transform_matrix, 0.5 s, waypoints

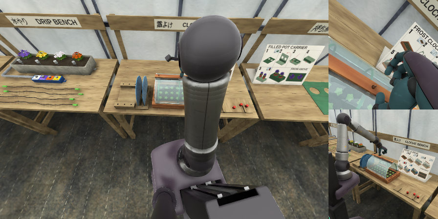R 559 -89 253, 2 0 -100, 97 -25 2, 22, tips 16 21 107, 17 73 108, 6 43 74, -10 40 66, -21 39 59. Base. Camera 8 139 787, 50 -11 -86, -21 -98 0
matrix: 0.249 0.968 0.022 0.559 0.968 -0.249 0.005 -0.089 0.010 0.020 -1.000 0.253; gripper: 0.022; thumb: 0.016 0.021 0.107; index: 0.017 0.073 0.108; middle: 0.006 0.043 0.074; ring: -0.010 0.040 0.066; little: -0.021 0.039 0.059
base: 0.000 0.000 0.000

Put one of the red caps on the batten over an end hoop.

gripper: 0.096; thumb: 0.017 -0.011 0.124; index: 0.021 0.105 0.125; middle: 0.006 0.100 0.126
